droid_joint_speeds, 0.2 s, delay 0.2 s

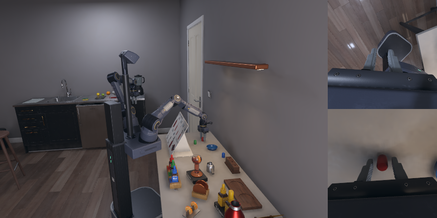R joints -21 77 -59 65 45 58 -17, 605 -236 27, 0 0 -100, -17 -99 0, 42. L joints 33 -17 1 111 -17 76 0, 241 411 328, 1 0 -100, 50 -87 1, 25. Torso joints 575. Base. Camera -708 -1471 808, 56 79 -26, 81 -59 -4

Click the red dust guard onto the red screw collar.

[0.01, 0.01, 0.01, 0.00, -0.01, -0.01, -0.04, 0.99, 0.00, 0.00, 0.00, 0.00, 0.00, 0.00, 0.00, 0.77, 0.000, 0.000, 0.000, 0.00]
